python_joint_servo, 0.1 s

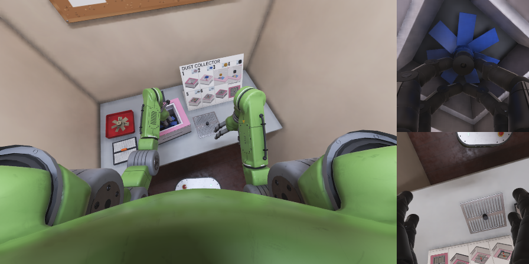R joints -5 -57 89 86 105 165 20, 347 -175 1032, 0 0 -100, 0 100 0, 126, tips 18 -74 147, 18 74 147, -18 74 147, -18 -74 147. L joints -1 -6 48 56 138 122 -166, 509 194 874, 0 0 -100, -56 -83 0, 24, tips 18 20 147, 18 -20 147, -18 -6 142, -18 7 142. Torso joints 800. Base. Camera 92 -3 1624, 41 -2 -91, -5 -100 0
right.servo_j([-0.084, -0.989, 1.559, 1.495, 1.828, 2.880, 0.342])
right.gripper.move(0.126)
right.move_thumb(0.018, -0.074, 0.147)
right.move_index(0.018, 0.074, 0.147)
right.move_middle(-0.018, 0.074, 0.147)
right.move_ring(-0.018, -0.074, 0.147)
left.servo_j([-0.010, -0.107, 0.839, 0.983, 2.409, 2.126, -2.892])
left.gripper.move(0.024)
left.move_thumb(0.018, 0.020, 0.147)
left.move_index(0.018, -0.020, 0.147)
left.move_middle(-0.018, -0.006, 0.142)
left.move_ring(-0.018, 0.007, 0.142)
torso.move(0.800)
base.move(0.000, 0.000, 0.000)

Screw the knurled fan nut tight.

left.servo_j([-0.016, -0.103, 0.823, 1.004, 2.401, 2.139, -2.736])
left.gripper.move(0.026)
left.move_thumb(0.018, 0.021, 0.146)
left.move_index(0.018, -0.022, 0.147)
left.move_middle(-0.018, -0.008, 0.142)
left.move_ring(-0.018, 0.009, 0.142)
